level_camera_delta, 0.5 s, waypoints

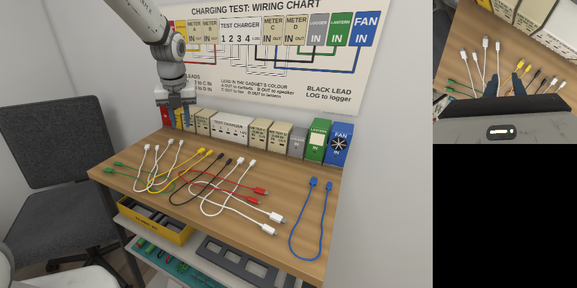R -123 281 628, -1 99 16, 100 0 5, 30. Base. Camera 398, -2 50 87, 100 5 0

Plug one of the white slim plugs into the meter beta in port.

R475545567511510500500 B500500500
